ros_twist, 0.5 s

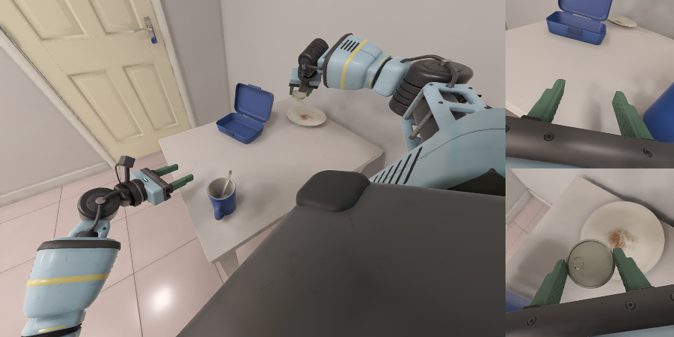R 565 -732 161, 37 -48 -79, -82 -57 -3, 62. L 602 -152 74, 13 -94 -32, -99 -14 0, 65. Camera 195 -57 477, 47 -49 -74, -72 -70 0

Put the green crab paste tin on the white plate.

right_twist: {linear: {x: -0.043, y: -0.133, z: -0.155}, angular: {x: 0.07, y: 0.14, z: 0.14}}
right_gripper: {position: 0.058}
left_twist: {linear: {x: 0.000, y: 0.000, z: 0.000}, angular: {x: 0.00, y: 0.00, z: 0.00}}
left_gripper: {position: 0.065}
